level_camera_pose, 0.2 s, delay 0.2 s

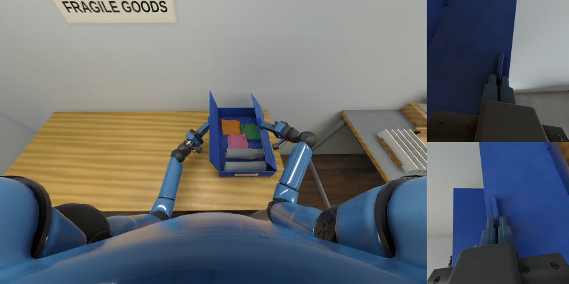R 275 608 487, -55 44 71, 62 78 0, 8. L -34 608 485, 67 -24 71, -33 -94 0, 8. Base. Head 0 58. Camera 830, 0 85 53, 100 0 0
R569652372445544571562578500008 L491652371567476571467406500008 B500500500 E500500

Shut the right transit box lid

R560658371458557570581559499005 L491652371566475571466406499005
